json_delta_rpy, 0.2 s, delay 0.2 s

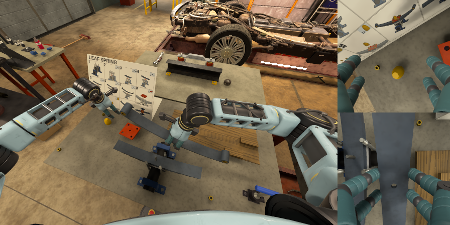R 370 -50 192, 14 26 -95, 91 -41 2, 35, tips 19 -25 130, 19 26 131, -19 26 131, -19 -26 131. L 611 268 137, 39 2 -92, -76 -56 -34, 94, tips 18 55 131, 19 -56 131, -19 -55 131, -19 55 131. Base. Head -6 52. Camera 131 -8 664, 61 -6 -79, -10 -100 0

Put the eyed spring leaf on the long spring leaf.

{"right": {"position": {"x": -16.0, "y": 21.9, "z": -5.1}, "rotation": {"roll": -5.9, "pitch": 2.3, "yaw": -0.3}, "grip": 0.18}, "left": {"position": {"x": 0.1, "y": 0.7, "z": -0.2}}}
